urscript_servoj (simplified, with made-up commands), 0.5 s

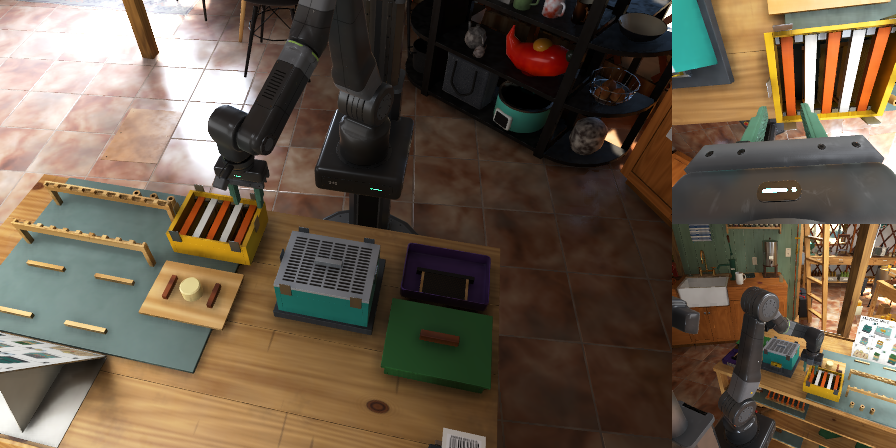R joints 21 27 96 0 58 -22, 432 -216 1016, 0 0 -100, 0 -100 0, 47. Torso joints 489. Base. Camera 1162 173 1893, -62 -15 -77, -22 98 -1
servoj([0.3742, 0.4673, 1.6705, 0.0036, 1.0079, -0.3789])
rq_move(145)
set_torso([0.489])
set_base([0.000, 0.000, 0.0000])

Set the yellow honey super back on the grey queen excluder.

servoj([0.3728, 0.5695, 1.7278, 0.0041, 0.8486, -0.3784])
set_base([0.000, 0.000, 0.0002])
